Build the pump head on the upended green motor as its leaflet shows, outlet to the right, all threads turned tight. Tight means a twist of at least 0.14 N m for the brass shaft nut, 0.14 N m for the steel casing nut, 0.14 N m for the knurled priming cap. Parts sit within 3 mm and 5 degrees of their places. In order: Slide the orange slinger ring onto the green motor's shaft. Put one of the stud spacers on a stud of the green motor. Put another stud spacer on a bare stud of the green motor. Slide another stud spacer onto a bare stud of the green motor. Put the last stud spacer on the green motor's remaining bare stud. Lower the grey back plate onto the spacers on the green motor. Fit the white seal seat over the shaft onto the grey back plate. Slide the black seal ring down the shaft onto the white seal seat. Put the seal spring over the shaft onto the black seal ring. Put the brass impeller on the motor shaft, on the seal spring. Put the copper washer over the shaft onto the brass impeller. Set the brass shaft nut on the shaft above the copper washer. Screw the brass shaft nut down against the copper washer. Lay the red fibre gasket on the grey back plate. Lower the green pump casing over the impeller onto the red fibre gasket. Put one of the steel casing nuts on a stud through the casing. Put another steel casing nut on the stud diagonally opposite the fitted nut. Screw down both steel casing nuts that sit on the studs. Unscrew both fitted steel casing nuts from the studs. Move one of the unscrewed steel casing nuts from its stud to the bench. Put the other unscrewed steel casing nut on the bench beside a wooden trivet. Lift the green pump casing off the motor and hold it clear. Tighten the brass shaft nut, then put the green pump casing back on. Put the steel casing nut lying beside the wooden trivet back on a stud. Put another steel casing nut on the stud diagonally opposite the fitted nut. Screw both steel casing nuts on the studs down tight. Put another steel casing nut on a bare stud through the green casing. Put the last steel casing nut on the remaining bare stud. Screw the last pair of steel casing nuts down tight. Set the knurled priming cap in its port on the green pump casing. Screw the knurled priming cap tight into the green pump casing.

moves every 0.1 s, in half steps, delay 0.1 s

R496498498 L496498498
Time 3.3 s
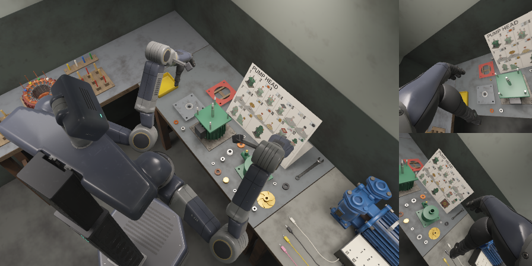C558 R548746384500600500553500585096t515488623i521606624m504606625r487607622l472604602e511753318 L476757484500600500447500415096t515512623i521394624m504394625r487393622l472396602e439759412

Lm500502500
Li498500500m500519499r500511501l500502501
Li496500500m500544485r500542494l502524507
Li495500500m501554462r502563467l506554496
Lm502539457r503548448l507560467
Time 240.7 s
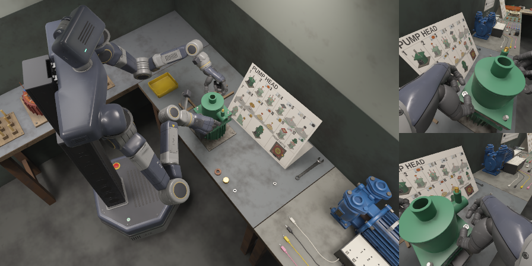C558 R501813464528579555589500454013t517528606i517567608m507544574r490540566l479539560e465795374 L507813497490579439401501517013t517473606i517433608m506457574r490460566l478461560e418812540

R497512501 L498510499
R497524501 L497520501
R497526501 L497526501
R499522502t500504500i500496500e497500497 L498524499t500496500i500505499
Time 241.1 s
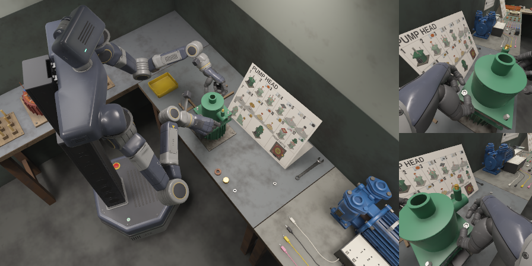C558 R501816464528579555589500454013t517528606i517567608m507544574r490540566l479539560e464795374 L507816497490579439401501517013t517473606i517433608m506457574r490460566l478461560e418812540

R504514510t500503499i500497499r500500499e507500509 L494514487t500497499i500504498
R508506523t501511496i502489495m500500498r500500497l500500498e515504521 L496504477499502502500t501489496i502511495m500500498r500500498l501499498
R495500524t500502500i500498500m499500500r500500499l501500500 L508500480t500498500i500501500m500500501r499500500l501500500
R480500518t501507497i501492497m500499500r500500499l500500499 L517500490t500493497i501508497m500499500r500500499l500500499
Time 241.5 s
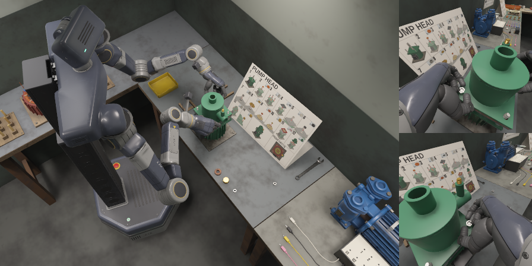C558 R503819467529579554589499454002t518535604i519559605m507544571r490540565l479539559e465796376 L507819494489579439402500518001t518465604i519441605m506457571r490460565l479461559e418813538

R484504498t502513494i503487494m500499498r500500497l500500497 L509502510t501487494i502513494m500499498r500500497l500500497
R489504480m500500497l501500497 L497502529t502486493i503513493m500500497l501500497
R476504473t499492504i499504502m500500503r500500502l500500502 L506498539501498498500t497504502i498492505m500500502r500500502l500500502
R464506470t498486507i499508503m500501503r500500502l500500502 L518496542t494507502i497488506m500501504r500500502l500500502
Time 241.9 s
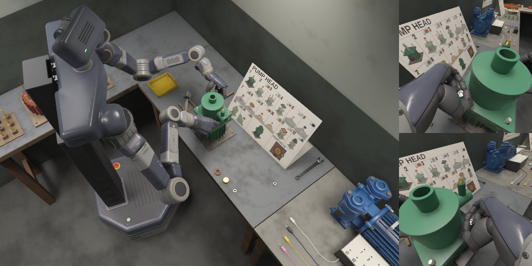C558 R501818467529578556589499455000t520544601i519555606m506544569r490540562l479539556e463796374 L508819495488578439402500519000t523462605i520449602m506457570r490460562l479461556e418812539

R490512461t498489505i498508502m500500502r500500502l500500502e483486463 L493500543t492507501i498488505m500500502r500500502l500500502
R523516453t499497501i498502499m500500502r500500502l500500501e486476460 L463506526t490502499i499496502m500500502r500500501l500500501e469514507
R523502486i499497498 L471500491t495498498i500500501
R508496518i500497499 L493496474t499497499i500501499r500500501
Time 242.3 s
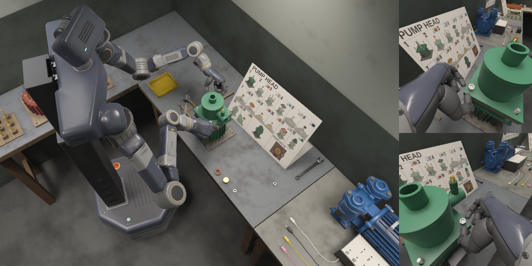C558 R501820461528579554589499455009t517531607i517565609m506544573r490540565l479539559e461794369 L506819501489579439401500517009t517471607i518437608m506457573r490460565l479461559e415813540

R519498527t501503498 L491500464t501497499i501504498
R525500523 L483502467
R497498523t502505499 L504500474i501505498
R463498522t501505498e510512528 L533500483i501506498
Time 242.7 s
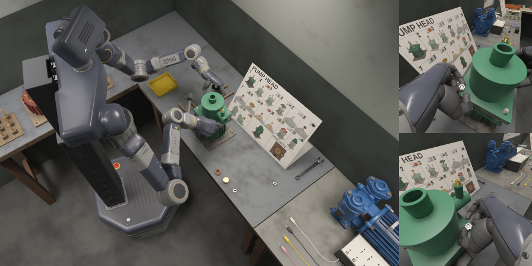C558 R505819466528579555589500455009t517529607i518563608m507544574r490540566l478539559e464795374 L504819496490579439401500517007t517468606i518435609m506457574r490460566l478461560e414814539

R464498505t501503499e500502504 L524500499i500503499
R477504488t501500500m500498500e490496483 L500502522i500500501m500499502
R480502479t499498501m500498500e486496477 L505500536i499498501m500499500
R473500481t499498501i500498499m500499500 L514498536
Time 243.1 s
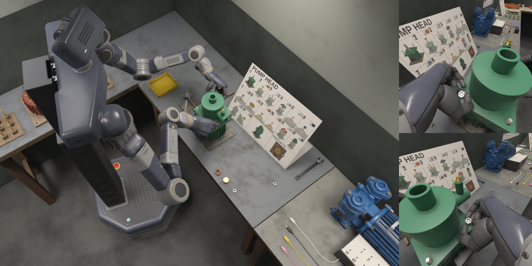C558 R501819465528579555589500454005t518534606i517564609m506544575r490540566l478539559e464796374 L508819495489579439402500518006t519469607i518440607m506457575r490460566l478461560e418812539

R500500478i501496498 L492498529t497497498i500499500
R532500480i501494497 L465498516t497496497
R529500499i500497499 L473498491
R508498523i500500501 L493498474t501500500
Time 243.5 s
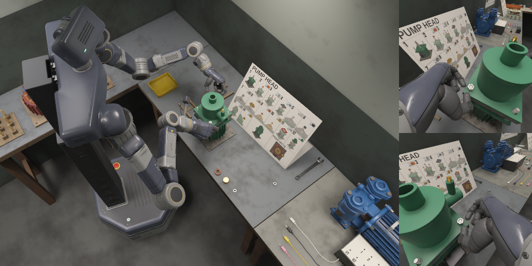C558 R502820461528579555589500455006t517532607i518561607m506543575r490540566l478539559e461794369 L506819501489579439402500517005t517468606i518438608m506456574r490460566l478461560e415813540

R517498528t503502500i500501501e524504531 L489500463t501501501
R525500523t503503499e524498525 L482502465i501504499
R500498522 L505500472i501506498
R463498522 L535500484i501507498
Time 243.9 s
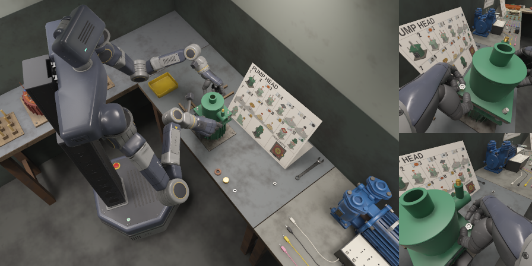C558 R505820466528579555589500455007t517530608i518562608m506543575r490540566l478539559e465794374 L504819496489579439401500517008t518468607i518434609m506456574r490460566l478461560e414814538

R463498507 L524500499i500503499
R474504489m500499499 L502502522i500499500
R478502480t500499500m500499499 L505500536
R473500481e487492478 L514498536t498498498
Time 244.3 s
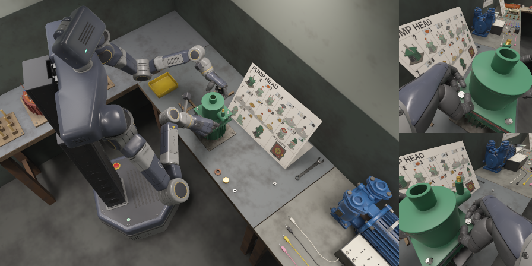C558 R501819465528579555589500455005t518533606i518563609m506544575r490540566l478539559e464796374 L508819495489579439402500518006t519469608i518440607m506456574r490460566l478461560e418812539

R500500478t499499500i500496498e492484473 L491498529t497496497
R530500480e493480474 L465498516t497495496
R527500498e505492498 L473500493t499498499
R508498523i500499500 L493498474t501500500
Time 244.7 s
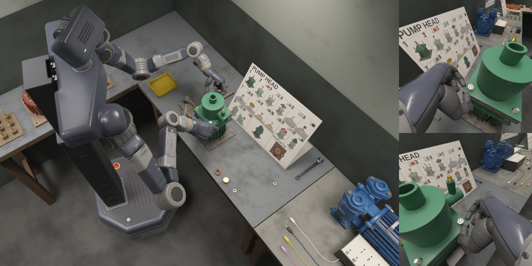C558 R502820461528579555589500455007t516531607i518561608m506543574r490540566l478539559e462793369 L505819501490579439401500517005t517467606i518437608m506456574r490460566l478461560e415814540

R518498529t503501500i500501500 L490500461t501501501i500502500
R527500524t504502500 L481502462i500504500
R498500521 L505500472i501506499
R462498519e510512528 L535500484i501507498
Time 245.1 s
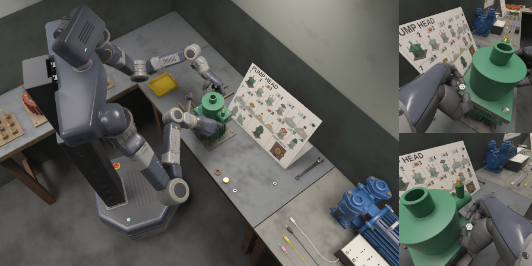C558 R505820466528579554589500455007t518531607i518562608m506543574r490540566l478539559e465794374 L504819496489579439401500517007t518468606i517434609m506456574r490460566l478461560e414814538

R463500507 L525502502i501503499
R479504487t499500500 L501502524i500499500
R481502477i500499500 L505498535
R472498478t499499500 L514498534
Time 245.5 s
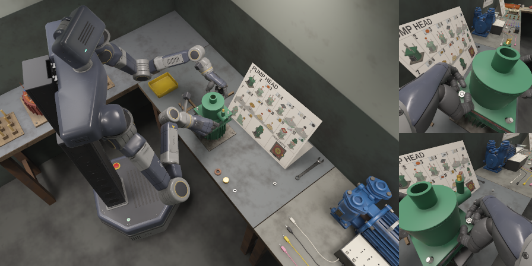C558 R501820466528579555589500455006t518533606i518564608m506544574r490540566l478539559e464795374 L508820495489579439402500518006t520469608i518440608m506456574r490460566l478461560e418812539

R498498478i500496499 L491498527t497497497e493498512
R532500480i501494498 L465498516t497495496
R529500499i500497499 L473500493t499498499
R508498523i500500499e521502523 L493498474t501500500
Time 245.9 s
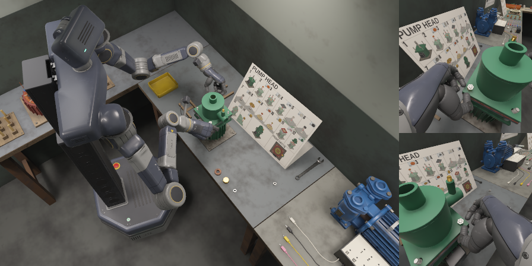C558 R502820461528579555589500455006t517531607i518561608m506543574r490540566l478539559e461793369 L506820501489579439402500517005t517468606i518438608m506456574r490460566l478461560e415813541

R517500528t503503499i500501500e527504530 L490500461t501501501
R525500523 L482502460i501504499
R498498521t502503499 L506500470i501506498
R462498519 L535498484i501506498
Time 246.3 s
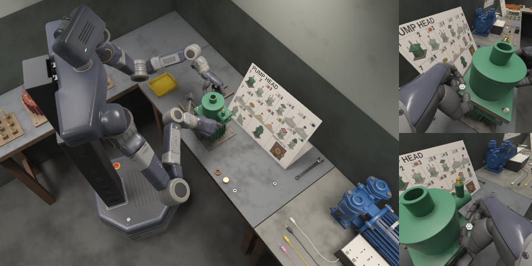C558 R505820466528579555589500455007t518531607i518562608m506543574r490540566l478539559e465794374 L504820495489579439401500517007t518468606i518435609m506456574r490460566l478461560e414814539

R463500507 L525502502
R479504487 L503502525i500499501
R481502477t499499500e487490473 L505500536
R470500479i500498499 L519498534
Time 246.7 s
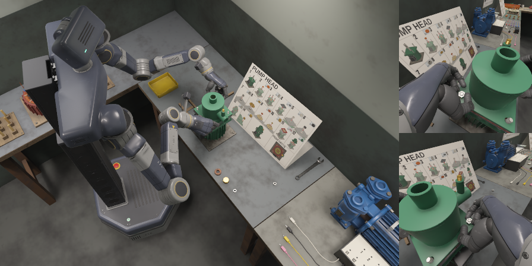C558 R501820466528579555589500455005t518533606i518563608m506544574r490540566l478539559e464796374 L508820495489579439402500518006t520469608i519440607m506456574r490460566l478461560e418812540

R474498489 L520498521t497496497
Ri501494498
R494500504i501493497 Lt497492494
Ri501494497 Lt497491493
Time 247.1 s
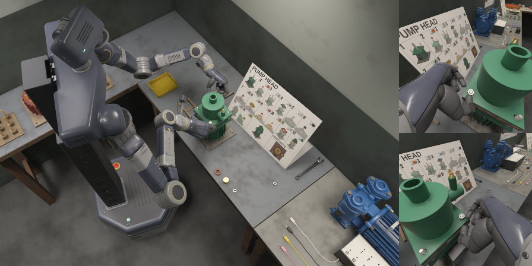C558 R497819463528579555589500454006t517532606i518563608m506544574r490540566l478539559e462795371 L510820499489579439402500518011t519473610i518439608m506456574r490460566l478461560e419811541

Lt497490493
Ri500498500 Lt498490493
Ri500499501 L497496497t501495497
Ri499501501 L485494494t501502502
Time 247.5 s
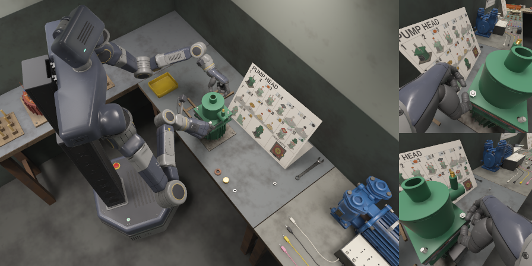C558 R497820463528579555589500454004t517532606i519558606m506543574r490540566l478539559e462795372 L511820500489579439402500518002t516465604i518438608m506456574r490460566l478461560e420811541

Ri499502502 L478494491t502504503
Ri499503502 L476494486
Ri499503502 L480496485t502504504
Ri499503501 Lt501505504
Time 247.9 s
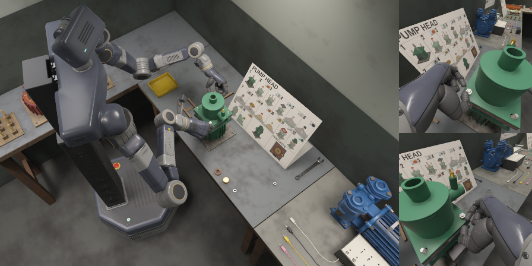C558 R496819463528579554589500454004t517532606i518559607m506544574r490540566l478539559e462795371 L508818498490579439402500517002t517465604i518438608m506456574r490460566l478461560e418812540

Ri499503501 Lt500503502
Lt500500499
Ri499503501 Lt500499499
hold
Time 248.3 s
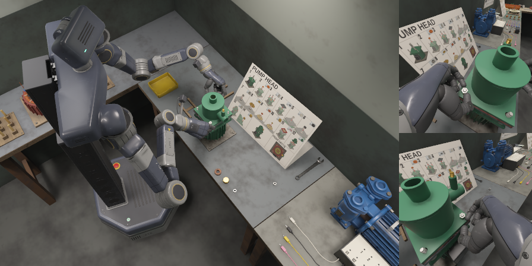C558 R496820463528579555589500454005t517532606i518561607m506544574r490540566l478539559e462795372 L507818497489579439402500518006t518468606i518438608m506456574r490460566l478461560e417813540

hold
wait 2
R524500488 L487504516
R544502481 L481510527
R530502499i500501501 L490510509i500502499
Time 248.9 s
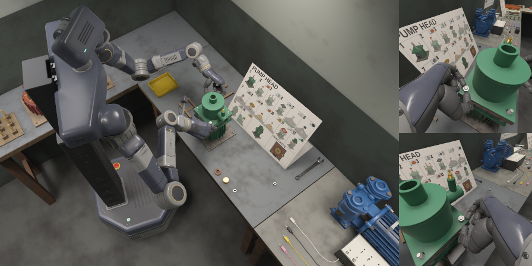C558 R500820461528579555589500454006t517532606i518563608m506544574r490540566l478539559e462794370 L506819499490579439401500517007t518468606i518435609m506456574r490460566l478461560e416813540

R508500523i500499500e519504523 L499504482
R518500531e525504529 L489502468i501506497
R527500528t505500502 L482502469i501506497
R501500524t503501500i500499499 L506502474i501507497
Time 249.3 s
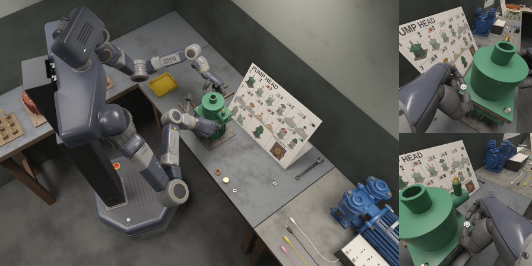C558 R504820466528579555589500455008t517531607i518563608m506544574r490540566l478539559e464793372 L504820496489579439401500517008t518468606i518434609m506456574r490460566l478461560e415814539

R464500520t502502500 L535500484i501507497
R463500507 L523500501i500503499
R474504489t501500500m500498500e492496484 L499500523i500499501
R478502480t499500500i500499500m500499500e488492476 L503498536i499497502
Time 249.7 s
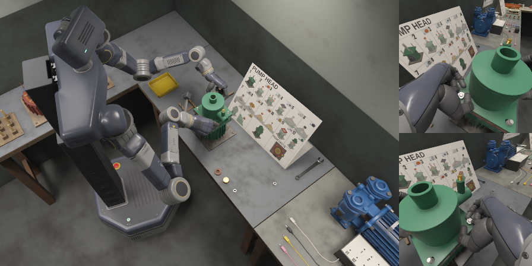C558 R501820466528579555589500455006t519532607i518563608m506544574r490540566l478539559e465795375 L509820494488579440402500518005t519469607i518441606m506456574r490460566l478461560e418812539

R472500480 L514498536t497498498
R498500478i501496499 L492498529t497496497
R530502480i501494498 L465500516t496495496e472512504
R527500498 L471500491t499498499
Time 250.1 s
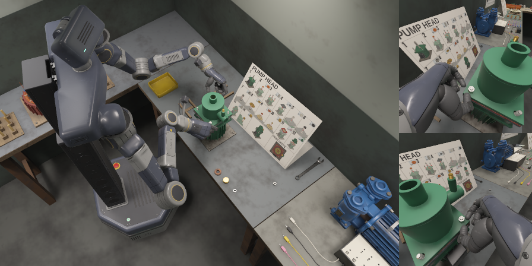C558 R500820462528579555589500454006t518532607i518562608m506543574r490540566l478539559e462793370 L507820501489579439402500517005t517468606i518438608m506456574r490460566l478461560e417812540

R507498520i500499500 L493498474t500500501
R517500528i500501500e522506531 L491500464t501501501
R523502524t501503499e524500527 L482502465i501504499
R496500520t501503499 L505500472i501505498
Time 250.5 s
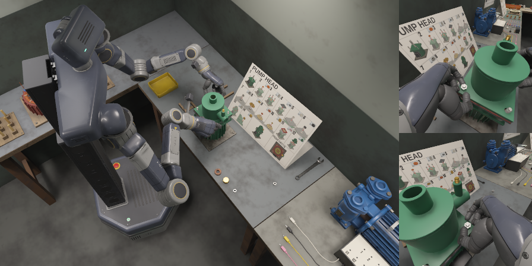C558 R504820466528579555589500455008t518530607i518562608m506543574r490540566l478539559e464793372 L505820497490579439401500517007t517467606i517434609m506456574r490460566l478461560e415814539

R464500520t500503499 L535500484i501506498
R465502505t501502500 L525502502
R480506485t500500501 L502502522i500499500
R481502477t500499500m500499501 L505498536
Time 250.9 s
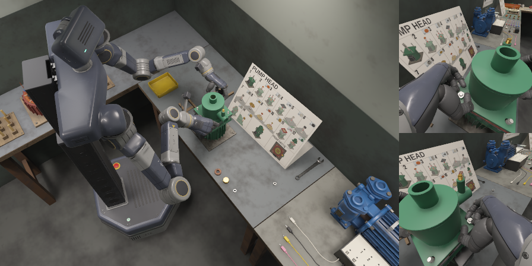C558 R501820466528579555589500454005t518533606i518563608m506544574r490540566l478539559e466795376 L508820494488579439402500518006t519469607i518440607m506456574r490460566l478461560e418812539

R472500480i500498499m500500501 L514498536
R496500477i500496499e490484472 L492498529t497496497
R528502479e496476472 L465500516t496495496
R527500498i500497499 L473500493t499498499
